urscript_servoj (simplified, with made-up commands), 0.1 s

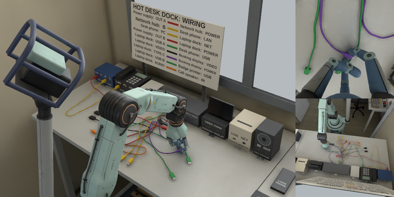R joints -1 8 102 -1 54 32, 470 6 17, 2 -1 -100, 86 -51 3, 29, tips 0 28 102, 17 10 147, -17 10 146. Torso joints 41. Base. Camera -501 -759 1179, 59 56 -58, 65 -76 -7
servoj([-0.0219, 0.1441, 1.7868, -0.0228, 0.9465, 0.5651])
rq_move(204)
set_thumb([0.000, 0.028, 0.102])
set_index([0.017, 0.010, 0.147])
set_middle([-0.017, 0.010, 0.146])
set_torso([0.041])
set_base([0.000, 0.000, 0.0000])

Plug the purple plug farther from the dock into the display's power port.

servoj([-0.0218, 0.1515, 1.7927, -0.0228, 0.9333, 0.5649])
